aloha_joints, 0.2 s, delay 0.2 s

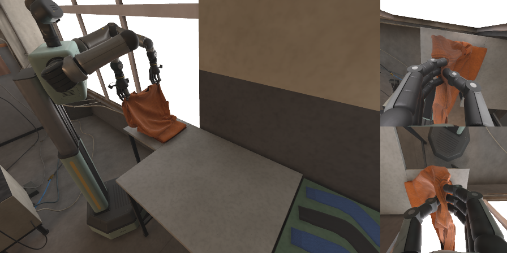R joints 108 -6 -104 115 -68 10 91, 323 84 344, 0 -1 -100, -49 87 -1, 3, tips 0 -11 144, 23 8 146, 0 10 146, -23 10 146. L joints 110 32 -122 88 -69 17 -97, 595 237 346, 1 0 -100, 49 -87 1, 0, tips 0 7 143, 23 -3 144, 0 -11 147, -23 -5 145. Torso joints 939. Base. Camera 294 -1173 924, 31 75 -59, 91 -41 -4
[1.916, 0.562, -2.137, 1.530, -1.197, 0.295, -1.685, 0.00, 0.000, 0.007, 0.143, 0.023, -0.003, 0.144, 0.000, -0.011, 0.147, -0.023, -0.005, 0.145, 1.893, -0.104, -1.818, 2.014, -1.193, 0.174, 1.594, 0.03, 0.000, -0.011, 0.144, 0.023, 0.008, 0.146, 0.000, 0.010, 0.146, -0.023, 0.010, 0.146, 0.939, 0.000, 0.000, 0.000]

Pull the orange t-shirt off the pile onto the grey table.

[1.950, 0.576, -2.116, 1.558, -1.220, 0.293, -1.647, 0.00, 0.000, 0.000, 0.140, 0.023, -0.004, 0.145, 0.000, -0.004, 0.144, -0.023, -0.005, 0.144, 1.932, -0.070, -1.787, 2.053, -1.212, 0.192, 1.585, 0.00, 0.000, -0.009, 0.143, 0.023, 0.008, 0.146, 0.000, 0.008, 0.145, -0.023, 0.010, 0.146, 0.939, 0.000, 0.000, 0.000]
